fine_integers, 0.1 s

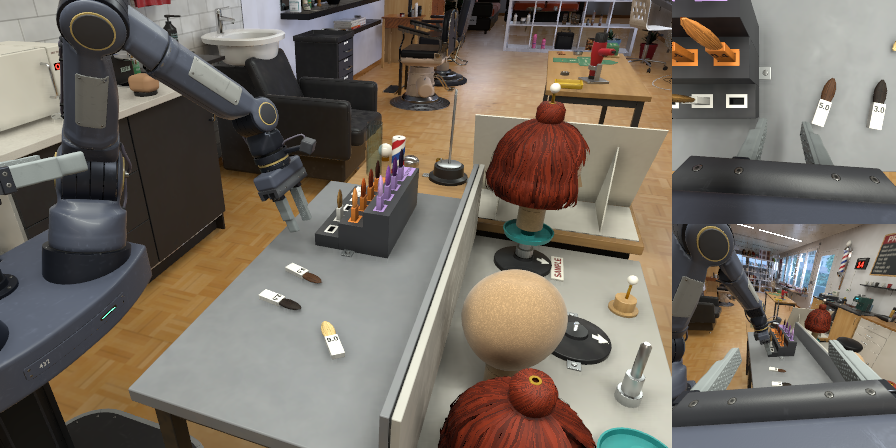R 342 -88 358, 30 95 -7, 93 -27 24, 110. L 434 349 83, 36 1 -93, -8 -100 -4, 42. Base. Camera 836 -460 559, -32 82 -48, 93 36 -2
34244,-8830,35769,-13872,-13113,-15502,11000,43385,34898,8335,-30621,1401,-5682,4156,0,0,0

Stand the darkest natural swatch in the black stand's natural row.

34239,-8835,35768,-13863,-13123,-15509,11000,43818,31382,8094,-30929,1614,-3051,4156,-4,19,0
